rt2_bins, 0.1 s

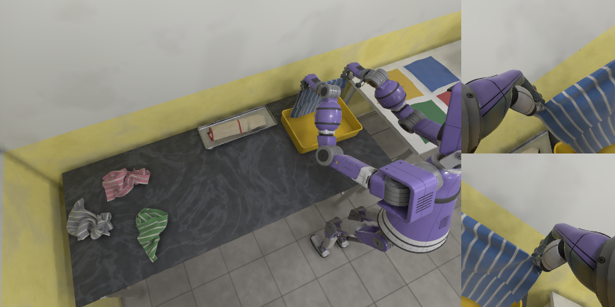R 693 -106 304, 39 -2 -92, 92 -5 39, 0, tips 15 42 123, 22 52 126, 4 51 125, -13 47 121. L 704 124 305, 39 -2 -92, -92 4 -39, 0, tips 16 -42 124, 23 -54 127, 7 -51 125, -13 -47 122. Base. Camera -30 881 1308, 45 -19 -87, -39 -92 0

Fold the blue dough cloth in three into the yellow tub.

0 120 129 123 128 131 128 255 128 128 128 128 128 128 128 128 128 128 128 128 120 128 123 128 131 128 255 128 128 128 128 128 128 128 128 128 128 128 128 128 128 128
